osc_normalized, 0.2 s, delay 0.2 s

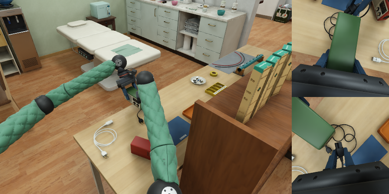R 930 132 99, 22 9 -97, 81 -57 13, 22. L 934 288 91, 2 -50 -86, -100 -4 0, 60. Camera 376 -481 790, 52 61 -60, 75 -66 0

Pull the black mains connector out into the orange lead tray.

[0.205, -0.092, 0.006, -0.092, -0.114, -0.309, 1.00, 0.160, -0.052, -0.019, -0.001, -0.005, 0.180, 0.09]
